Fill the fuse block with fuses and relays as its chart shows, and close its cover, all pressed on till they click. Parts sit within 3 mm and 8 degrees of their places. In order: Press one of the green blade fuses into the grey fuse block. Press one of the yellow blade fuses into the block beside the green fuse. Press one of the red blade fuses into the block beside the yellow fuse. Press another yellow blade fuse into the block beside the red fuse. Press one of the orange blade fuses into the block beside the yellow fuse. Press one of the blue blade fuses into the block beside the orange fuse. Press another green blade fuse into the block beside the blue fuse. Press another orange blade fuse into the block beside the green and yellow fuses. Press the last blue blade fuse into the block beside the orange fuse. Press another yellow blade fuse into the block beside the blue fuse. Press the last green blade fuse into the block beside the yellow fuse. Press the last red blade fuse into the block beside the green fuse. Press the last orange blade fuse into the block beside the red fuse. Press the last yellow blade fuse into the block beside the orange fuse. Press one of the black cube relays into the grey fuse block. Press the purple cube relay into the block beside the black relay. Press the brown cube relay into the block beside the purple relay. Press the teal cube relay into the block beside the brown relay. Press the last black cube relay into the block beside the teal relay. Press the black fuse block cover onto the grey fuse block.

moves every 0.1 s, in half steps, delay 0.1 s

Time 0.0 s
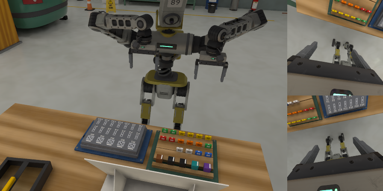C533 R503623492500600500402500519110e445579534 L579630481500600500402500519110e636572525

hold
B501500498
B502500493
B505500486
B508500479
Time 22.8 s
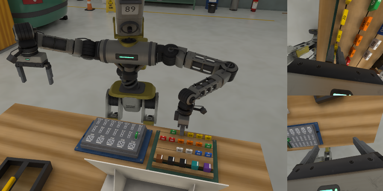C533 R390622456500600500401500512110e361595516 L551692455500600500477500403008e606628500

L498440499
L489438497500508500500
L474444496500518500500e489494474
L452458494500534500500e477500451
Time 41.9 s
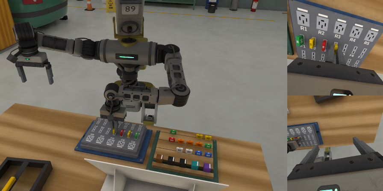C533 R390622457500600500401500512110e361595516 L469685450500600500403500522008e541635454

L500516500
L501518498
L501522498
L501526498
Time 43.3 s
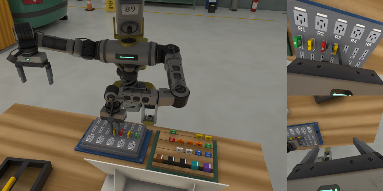C533 R390622456500600500401500512110e361595516 L469687450500600500403500523021e541636454

L501490498
L501480498
L500466500
L502458501
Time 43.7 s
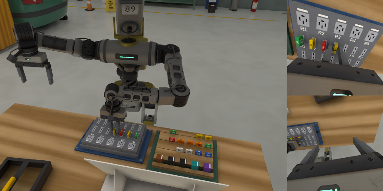C533 R390622456500600500401500512110e361595516 L469684450500600500403500523021e541635454

L513464500500492500500
L528476498501484498500e523484499
L550486494500472500500e549486502
L572492490500458500516e571496509
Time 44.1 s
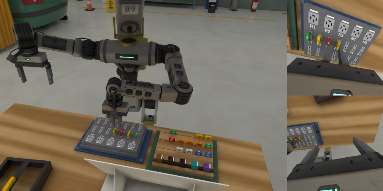C533 R390622456500600500401500512110e361595516 L473677450500600500401500515021e543631453

L595496489500446500500
L608498486502438501500
L615500486502434501500
L617500487501432498500
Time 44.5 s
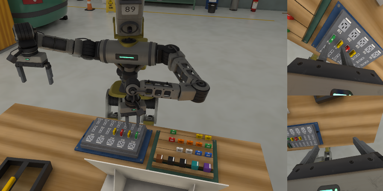C533 R390622456500600500401500512110e361595516 L494676447499600500404499473037e562631457

L617500487501434498500
L617500487500434500500
L617500487500434500500e588484568
L614502488501434498500
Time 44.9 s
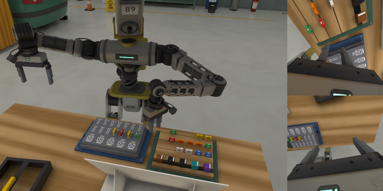C533 R390622456500600500401500512110e361595516 L519676445499600500429499430037e583631469

L604504487501440498500
L593508490500448500500
L574516491500458500500
L554528493500468500500
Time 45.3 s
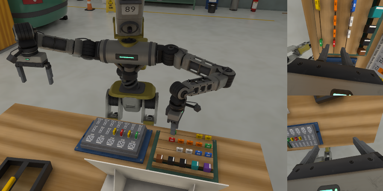C533 R390622456500600500401500512110e361595516 L541677442500600500464500407037e598628484

L535540496500480500500
L521544498500488500500
L509530498
hold
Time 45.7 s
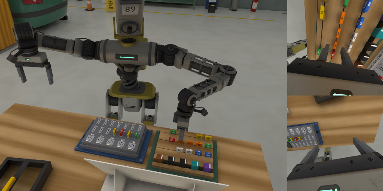C533 R390622456500600500401500512110e361595516 L548685442499600500477500403037e601629489

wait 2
L500500500
L500504500
L500518500
L500534500
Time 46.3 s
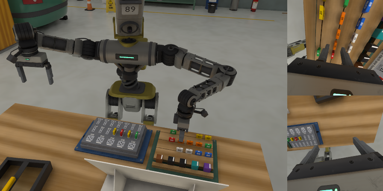C533 R390622456500600500401500512110e361595516 L548686442500600500477500403037e602629490

L498534499
L500528500500500500463
L500516500
hold
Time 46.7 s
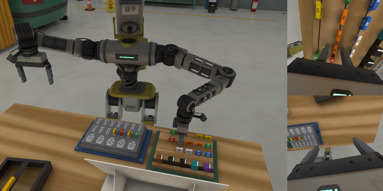C533 R390622456500600500401500512110e361595516 L548693441500600500477500403029e601631490

hold
L500498500
L500488500
L500472500
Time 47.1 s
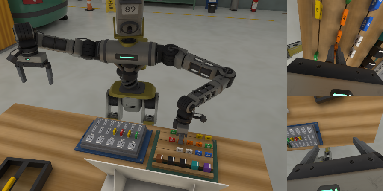C533 R390622456500600500401500512110e361595516 L548693442500600500477500403008e601631490

L500452500
L498438499
L487438502501506498500e497478489
L470444503501516498500
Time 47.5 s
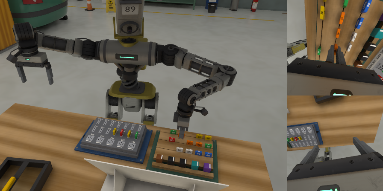C533 R390622456500600500401500512110e361595516 L547682442500600499477499403008e601629490

L444456506500530500500
L420470509502542501500
L395484515500554500500
L378490516500562500500
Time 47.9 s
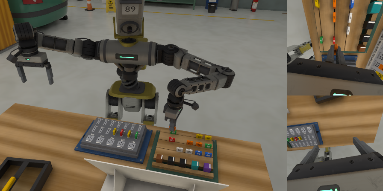C533 R390622456500600500401500512110e361595516 L533674443500600500453500412008e596627482

L372496516500566500500
L370500515500566500500
L370500515500566500500e395500433
L371500518499566502500
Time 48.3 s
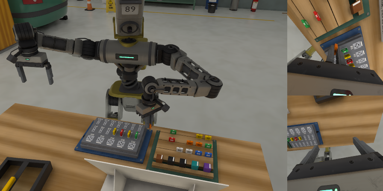C533 R390622456500600500401500512110e361595516 L506673447501600500417501444008e578630465

L371500518499566502500
L372502516500566500500
L383502515500562500500
L396506513499554502500
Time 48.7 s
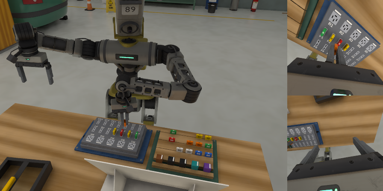C533 R390622456500600500401500512110e361596516 L478673450501600500400501490008e552630454

L419516511499542502500
L439526509499530502500
L461540505499520502500
L479544502499512502500
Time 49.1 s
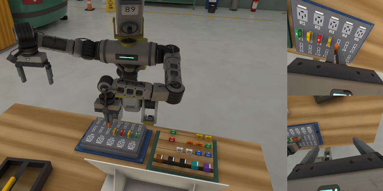C533 R390622456500600500401500512110e361596516 L462678452500600500402500519008e534631453

L490530499
hold
L500500500500500500500
hold
hold
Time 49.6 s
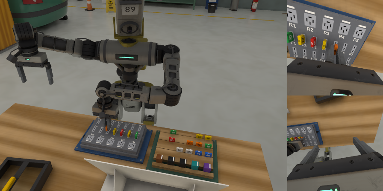C533 R390622456500600500401500512110e361596516 L460683452500600500403500523008e532634454

L500502500
L500506500
L500510500
L501512498
L500512500e500498500
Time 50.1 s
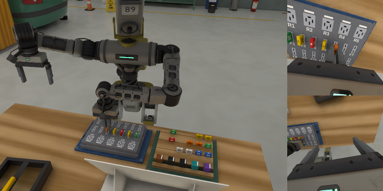C533 R390622456500600500401500512110e361596516 L460684452500600500403500523008e532634454

L500512500
L500514500
L500516500
L500516500
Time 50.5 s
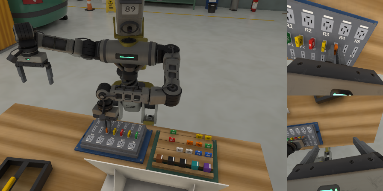C533 R390622457500600500401500512110e361595516 L460686452500600500403500523008e532634454

L500518500
L500522500
L500524500
L500518500
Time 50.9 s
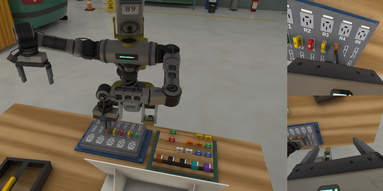C533 R390622457500600500401500512110e361595516 L460687452500600500403500523008e532635454

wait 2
L500510500
L500502500500500500513
L500500500
hold
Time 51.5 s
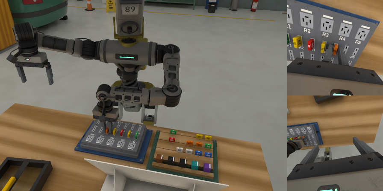C533 R390623456500600500401500512110e361596516 L460687452500600500403500523021e532635454

hold
L500498500
L500490500
L500478500
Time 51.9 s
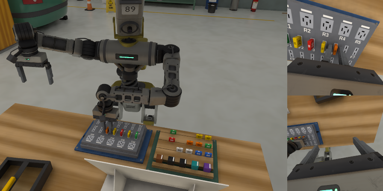C533 R390622456500600500401500512110e361595516 L460687452500600500403500523021e532635454

L500464500
L502458501
L514464496500494500500
L528476492500488500500
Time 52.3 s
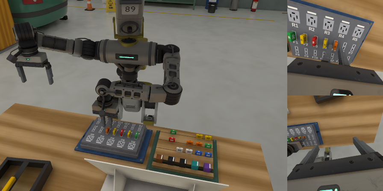C533 R390622456500600500401500512110e361595516 L461679452499600500403500522021e532632454

L550486486501478498500
L573490480500468500516
L596496472500458500500e592498507
L612500469502452501500e606494515
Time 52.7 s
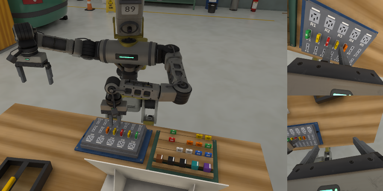C533 R390622456500600500401500512110e361595516 L473676449500600499400500503036e542631453

L616500468502450501500e610496524
L616500468500450500500e603500533
L616500468501450498500
L619500467501450498500
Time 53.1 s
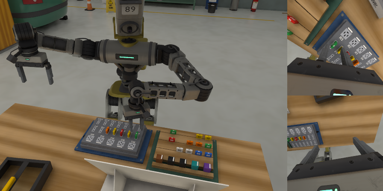C533 R390622456500600500401500512110e361595516 L498676442499600500406499466037e565630458

L619500467501450498500
L616500468500450500500
L616500468500450500500
L617500466501450498500
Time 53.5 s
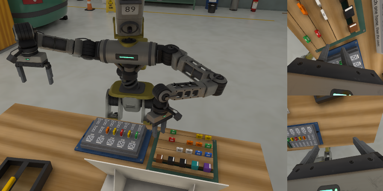C533 R390622456500600500401500512110e361595516 L523676435499600500425499434037e584630469

L617500466501448498500
L616502468500450500500e546482549
L607504469500454500500
L594506472500460500500
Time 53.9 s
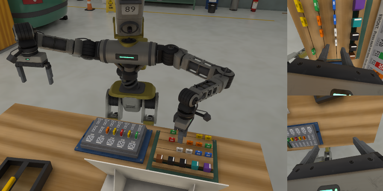C533 R390622456500600500401500512110e361595516 L549676428499600500454500411037e595627480

L573518478501468498500
L555528485499476498500
L534540491498486499500
L522546496500492500500
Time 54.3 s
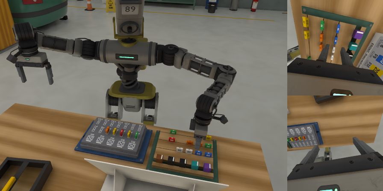C533 R390622456500600500401500512110e361595516 L563681424500600500475500403037e599627486

L509532497
hold
hold
hold
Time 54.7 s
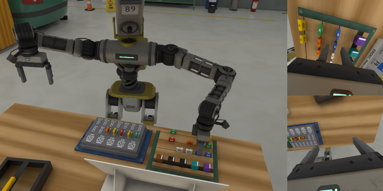C533 R390622456500600500401500512110e361595516 L565686423500600500477500403037e600629486

hold
hold
L500518500
L500534500
L500538500
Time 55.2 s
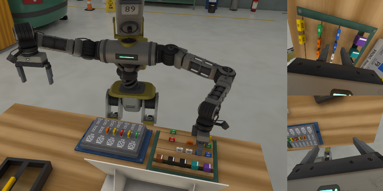C533 R390622457500600500401500512110e361595516 L565688423500600500477500403037e599629486

L500528500500500500463
L499514502
hold
L500502500
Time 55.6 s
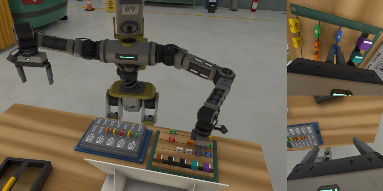C533 R390622456500600500401500512110e361595516 L565693423500600500477500403008e599631486

L500500500
L500488500
L500472500
L500452500
L500440500
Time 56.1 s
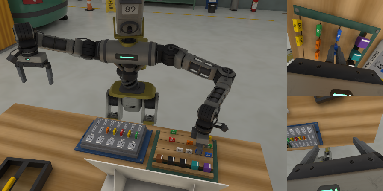C533 R390622456500600500401500512110e361595516 L565689424500600500477500403008e599630486

L489438503500504500500
L470444510500512500500
L443456516500522500500
L421470520500532500500e483492474
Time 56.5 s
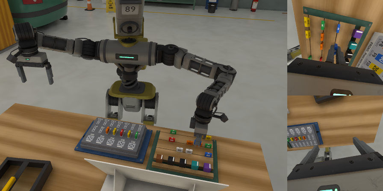C533 R390622456500600500401500512110e361595516 L561676425500600500471500404008e599627486

L398482528500540500500e472498462
L380490533500548500500e462502453
L373498535500550500500
L373500535502550501500
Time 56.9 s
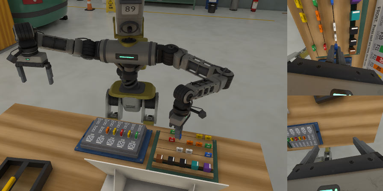C533 R390622456500600500401500512110e361595516 L538673431500600499443500418008e594627478

L372500537502550501500
L373500535500552500500
L373500535500552500500e413502443
L375500536499550502500
